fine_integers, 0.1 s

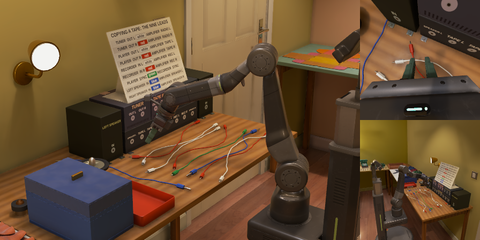R 595 175 877, 44 24 -87, 49 -87 0, 23. Base. Camera -775 1728 1738, 58 -74 -35, -79 -62 -1
59524,17528,87655,-28274,-7359,-7524,2277,0,0,0

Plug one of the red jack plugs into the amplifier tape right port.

61083,20701,85765,-27618,-8643,-7353,2277,-2,-3,0
